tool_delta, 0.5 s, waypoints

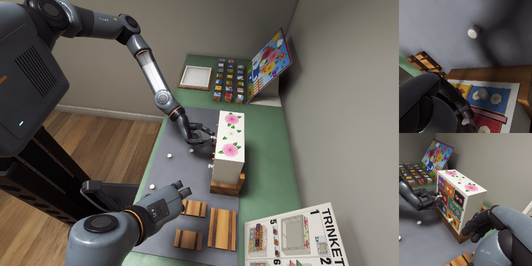R -85 479 183, -18 91 38, 90 -1 44, 74, tips 17 1 124, 28 92 125, 6 92 125, -13 40 66. L 51 576 456, 98 5 -18, 17 -64 75, 7, tips 17 -35 123, 25 -59 125, 6 -58 124, -14 -43 56. Base. Camera 719, 1 77 64, 100 -2 0

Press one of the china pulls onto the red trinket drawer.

R500500500t500501500i500501500m500500500r500500500 L500500506500500500493t504468485i498519492m500516492r500500500
